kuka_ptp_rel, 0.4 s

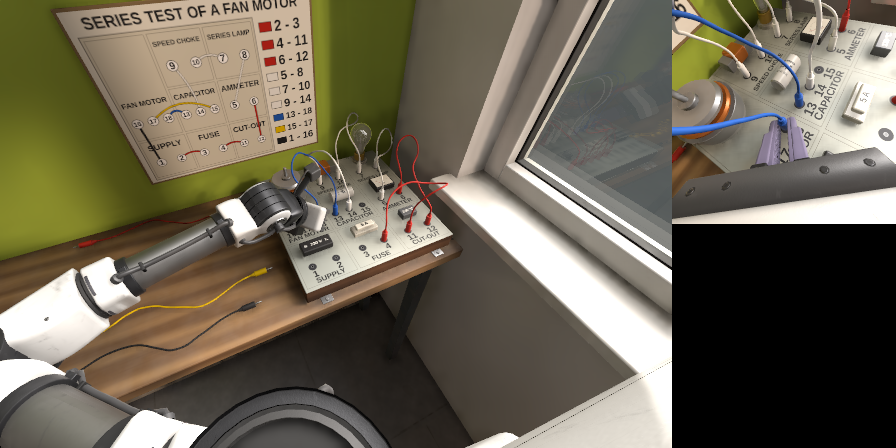R joints -58 86 93 129 -62 -51 -34, 716 -158 68, 49 -51 -71, -72 -70 0, 11. Torso joints 575. Base. Camera 244 -28 566, 63 -24 -74, -35 -94 0

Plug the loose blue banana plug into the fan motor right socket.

PTP_REL {A1 -0.04, A2 -1.29, A3 1.53, A4 -0.26, A5 1.92, A6 0.40, A7 0.02}
GRIP(0.0)
